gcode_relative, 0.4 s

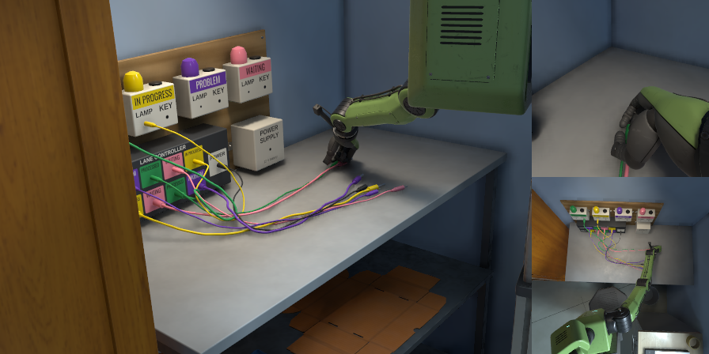R 541 -582 825, 46 5 -88, -10 -99 -11, 2, tips 18 35 107, 18 60 109, 6 44 74, -10 40 66. Base. Camera -159 992 1455, 47 -81 -36, -87 -48 -6

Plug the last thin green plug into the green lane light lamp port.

G91 G1 X-0.1 Y0.0 Z33.8 A-1.6 B0.4 C-0.8 S0.6
